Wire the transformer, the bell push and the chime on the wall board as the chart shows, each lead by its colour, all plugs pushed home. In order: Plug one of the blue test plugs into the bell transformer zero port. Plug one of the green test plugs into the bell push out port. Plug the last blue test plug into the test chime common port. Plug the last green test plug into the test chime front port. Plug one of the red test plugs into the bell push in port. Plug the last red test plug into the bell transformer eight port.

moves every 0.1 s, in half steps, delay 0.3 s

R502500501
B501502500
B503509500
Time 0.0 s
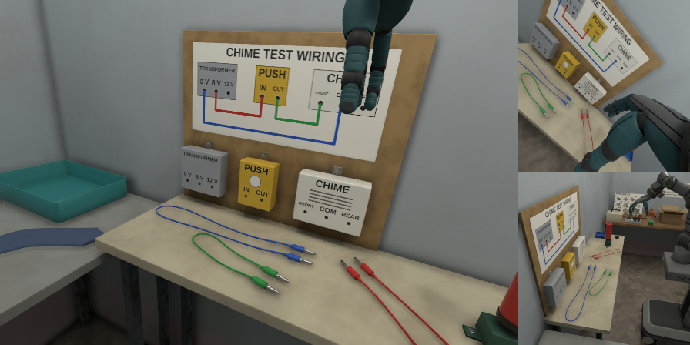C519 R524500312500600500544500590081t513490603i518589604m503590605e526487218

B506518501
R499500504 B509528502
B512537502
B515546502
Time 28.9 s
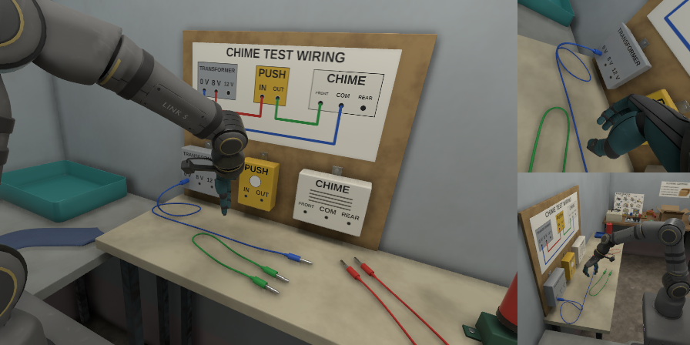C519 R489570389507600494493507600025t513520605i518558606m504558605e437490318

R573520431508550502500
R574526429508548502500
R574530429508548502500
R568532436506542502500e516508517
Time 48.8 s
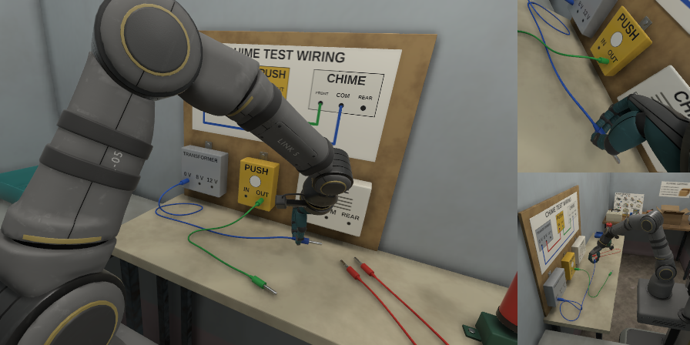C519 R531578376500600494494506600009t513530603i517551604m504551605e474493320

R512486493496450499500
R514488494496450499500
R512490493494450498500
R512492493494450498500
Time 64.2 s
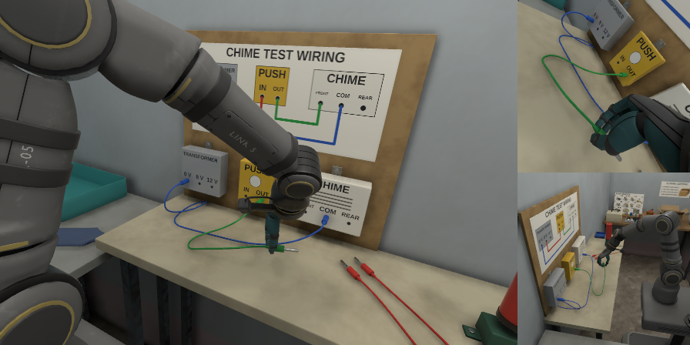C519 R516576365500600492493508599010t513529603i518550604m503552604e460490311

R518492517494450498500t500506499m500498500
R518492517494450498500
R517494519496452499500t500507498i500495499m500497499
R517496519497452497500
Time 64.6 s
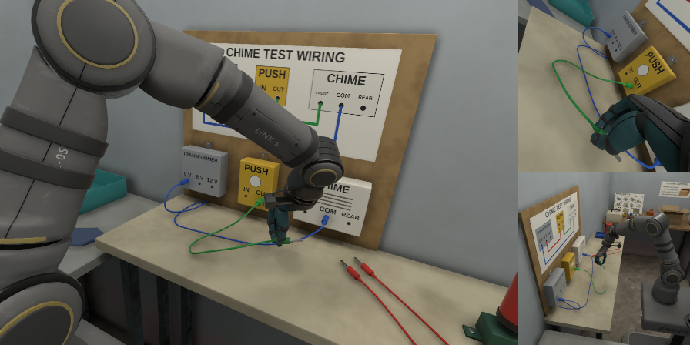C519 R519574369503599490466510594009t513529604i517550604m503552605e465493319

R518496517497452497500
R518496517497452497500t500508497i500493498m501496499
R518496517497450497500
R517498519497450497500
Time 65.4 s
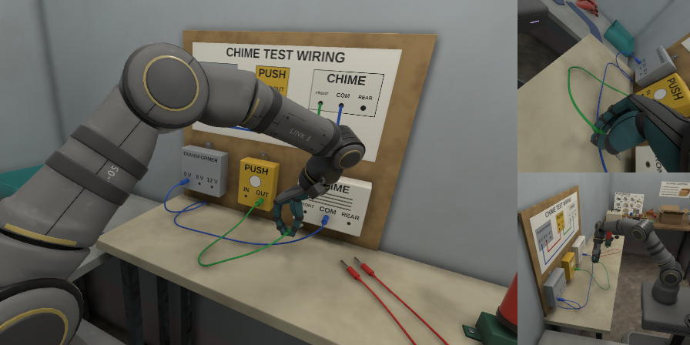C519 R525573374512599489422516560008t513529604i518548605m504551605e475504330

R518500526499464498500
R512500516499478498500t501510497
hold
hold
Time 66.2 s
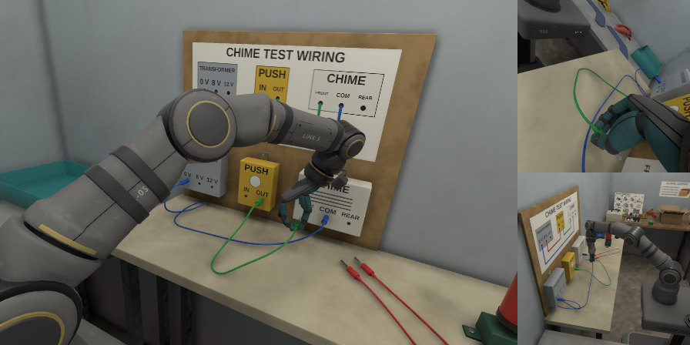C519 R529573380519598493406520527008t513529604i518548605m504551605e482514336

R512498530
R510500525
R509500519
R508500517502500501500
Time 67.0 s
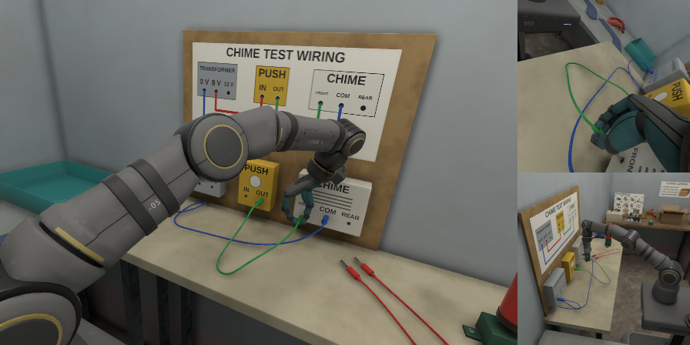C519 R532573387518598492408520533008t513529604i518548605m504551605e487521338

R506500514505500497500
hold
hold
Rt500511496i499492497
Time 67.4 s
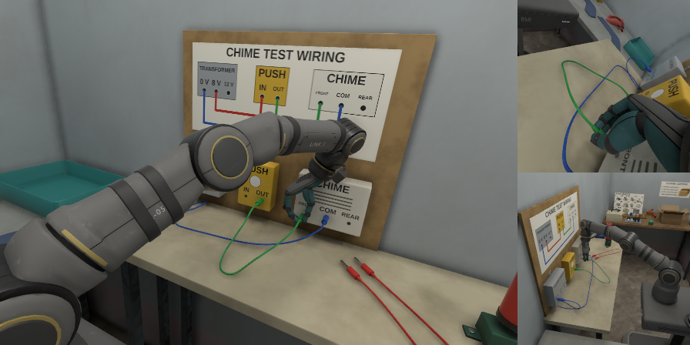C519 R533572389518598493408520533008t513529604i518548605m504551605e489524338

hold
Rt500512496m499495498
hold
Rt502521491i498485493m500492497
R503500503t504533481i498477487m501487494
Rt505537476i499474484m501485493
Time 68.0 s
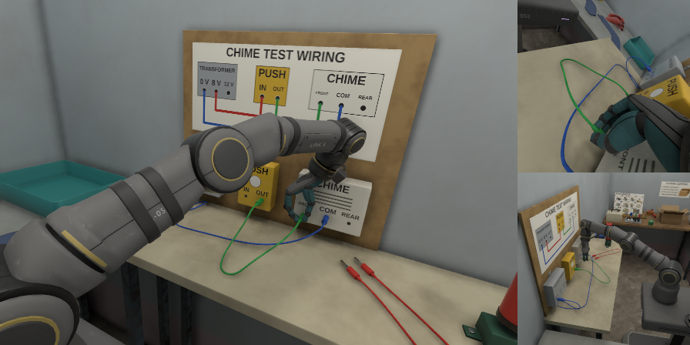C519 R533572390519598494408520534007t514530604i518548605m503551605e489525338

R503500503i500474484
R503500503502500499500t506537476i499475486m501484492
R505500505507500498500t505535478i499476487m501485492
R504502507512500495500t504532482i499479489m500486493
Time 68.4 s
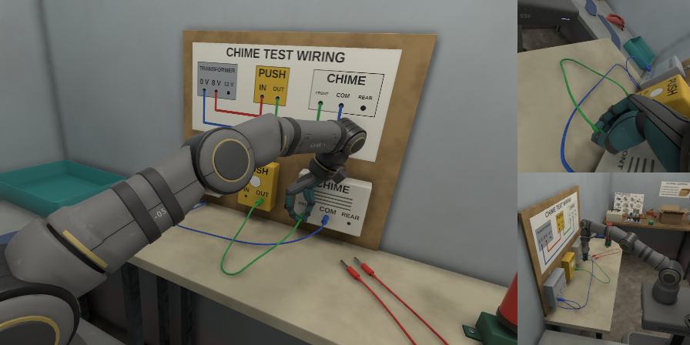C519 R534572390519598494408520534005t513532603i517548604m503551605e489525338

R504504509517500492500t503528485i499482491m497488494
R505504512522500489500t503524489i499484493m498489495
R506504514526500489500t502519492i499487495m498490496
R508506517524500490500t502515495i501490497m500492497e477468492
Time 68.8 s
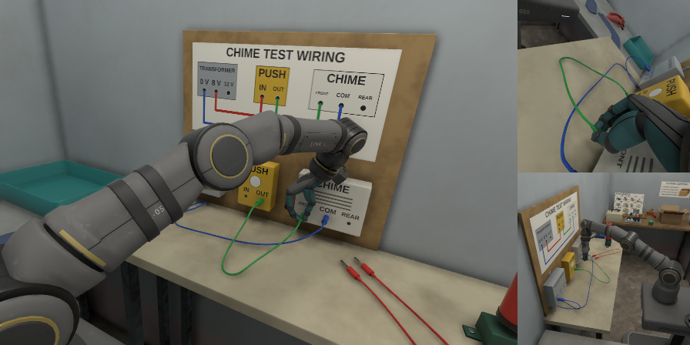C519 R534572390520598498408520534005t513532603i518547604m506551606e489524338

R511506522e489490501
R513506527t502517494i499489496
R515506529t500518492m500491496
R516506531t500519492i497487495
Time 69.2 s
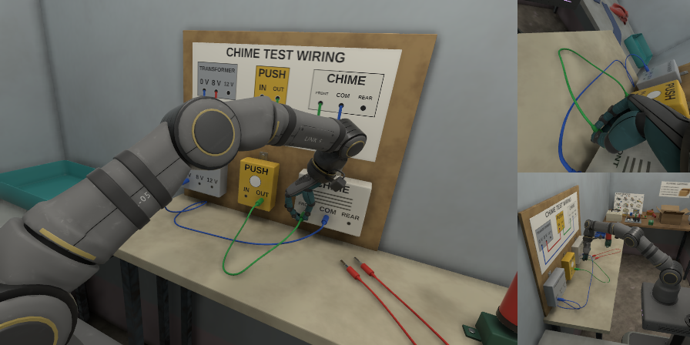C519 R534572391526596510409520537006t514531604i518548605m503551606e484516336

R516506531t500520492i498486494
R513508527t501520491i498485494m500490496
Rt501521490
Rt501522490i498484493
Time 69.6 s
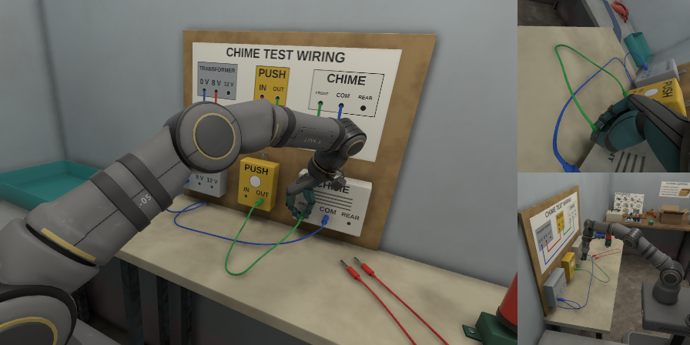C519 R535572394526596511409521536006t514531604i518549605m503551606e485518337

Rt501523489i499483492m501489495
Rt501524489i498482492
Rt500525488m501489495
R506510508t498526488i492484493
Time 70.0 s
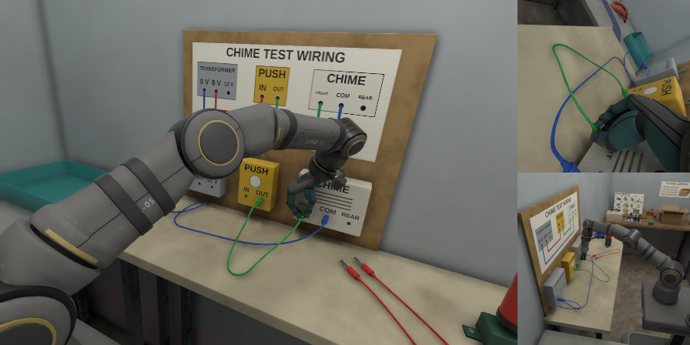C519 R536572394526596511409521536006t515531604i520549605m503551606e486520337

R503510503t497518492i492489495m500494497
R502510499t495502498i492501499m500502499
R502510499t494491500i493509500m500508500
R501506502t495489501i496510500m500508500
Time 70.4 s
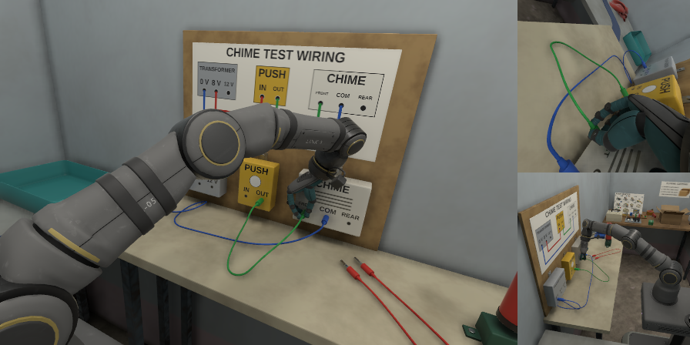C519 R536572395526596511409521537005t519531604i526547605m503549605e486520337

R500496500500502500500t497489501i498509500m500508500
R494478490500504500500t499494500i499504500m500503500
R490466475499512502500t500499500i500501500
R488462459499522502500i500499500m500499500
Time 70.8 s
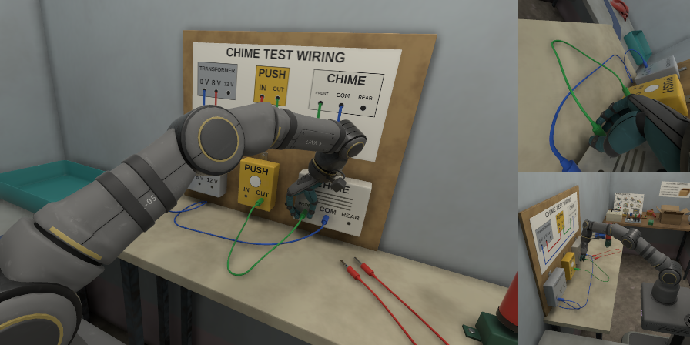C519 R536573395527596512409521537021t513523604i518557605m503557605e485519337

R490466445499534504500
R493474436498542506500
R498484439498546506500
R503490445498548506500
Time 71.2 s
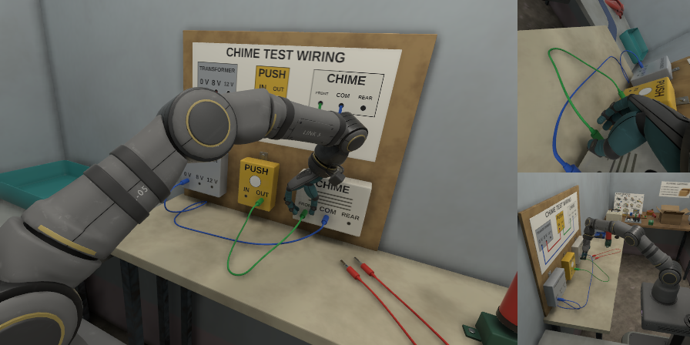C519 R535568391527596509412520544026t513520604i518559605m503559605e482513335

R509496453498548506500
R511500460500548506500
R514502464500548506500
R515504469500548506500
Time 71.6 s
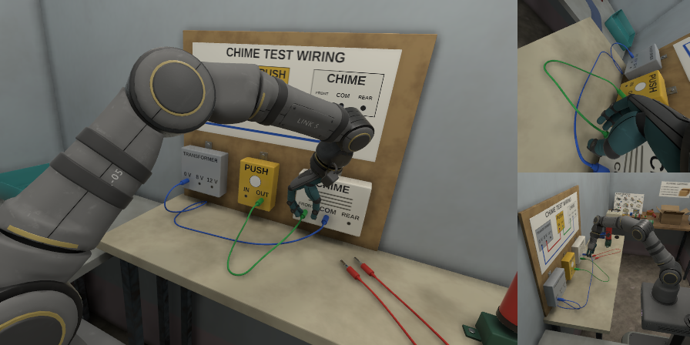C519 R534565381525597502426518565025t513520604i518558605m503558605e476504329

R516506471500548506500
R518506474502548507500
R517508476502548507500
R518506478503548505500
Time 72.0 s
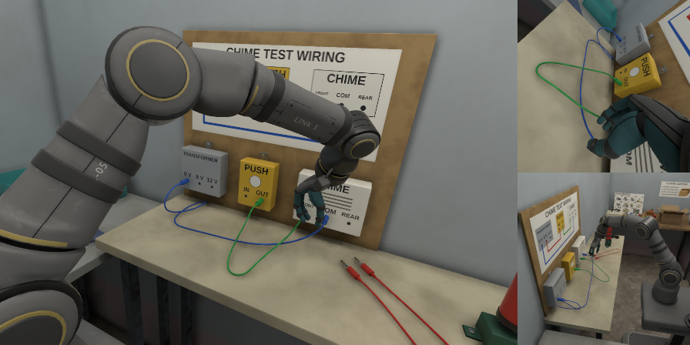C519 R536566375522598496446516583025t513520604i518558605m503558605e474500325

R518508478501548504500
R520508481503548505500e486494498
R522508481503548505500
R521508483503548505500
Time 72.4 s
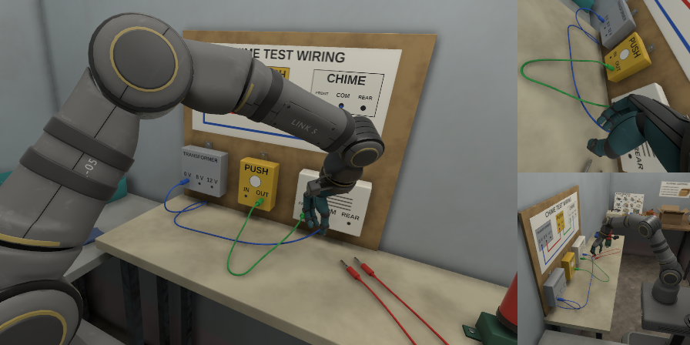C519 R539567370516598492471513595025t513520604i518558605m503558605e472498323

R523508486503548503500
R523508486505548504500
R525510486505548504500
R525510486505548504500
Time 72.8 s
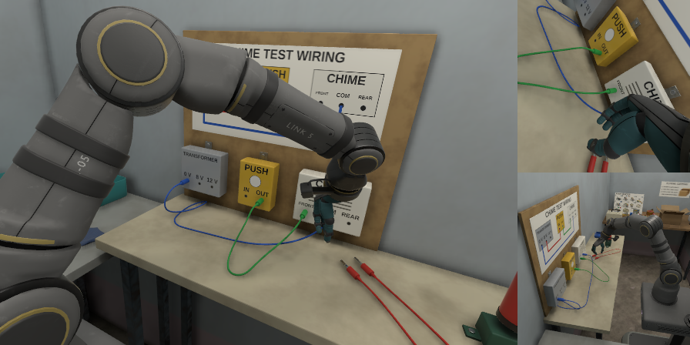C519 R542568367511599489497511599025t513520604i518558605m503558605e470497322

R525508490505548504500
R525508490506548502500
R527508491506548502500
R527510493504548501500
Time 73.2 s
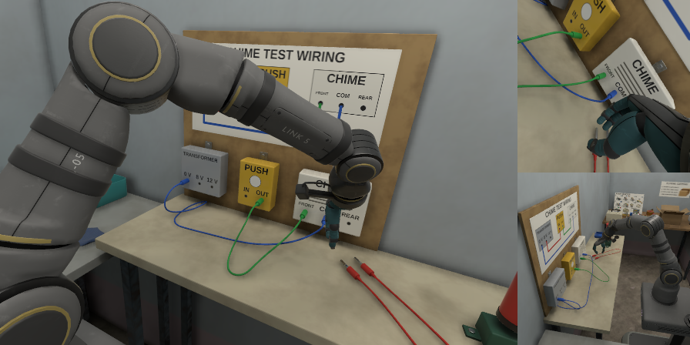C519 R546570365506599490524508597025t513520604i518558605m503558605e469496322

R527510493504548501500
R528512495504548501500
R528512495506548500500
R530514496506548500500
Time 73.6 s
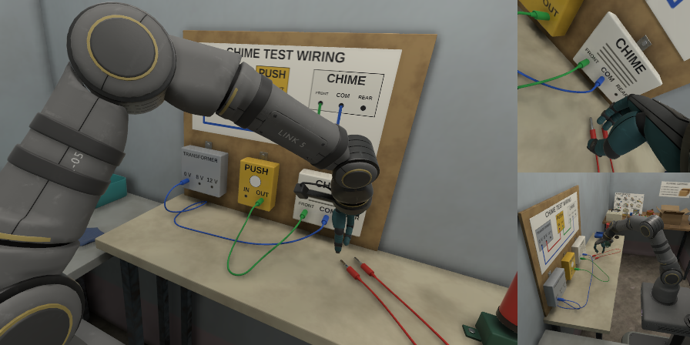C519 R550571364502600492550506586025t513520604i518558605m503558605e468496322

R528514495506548500500
R530516496506548500500e494520538
R530518496504548499500
R530522498505548497500
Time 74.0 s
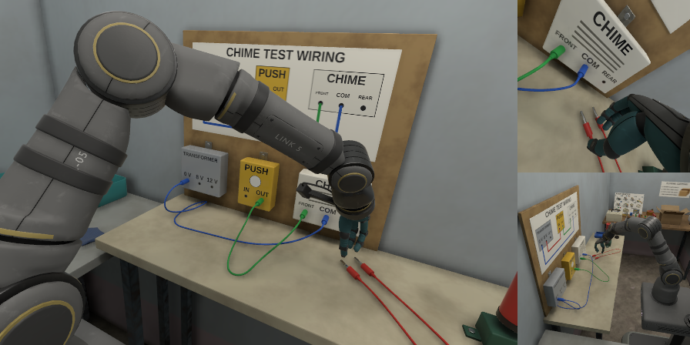C519 R555574363500600495572504570025t513520604i518558605m503558605e467498325

R532526498505548497500
R530526498505546497500
R523520498504532499500
R513510499502518499500
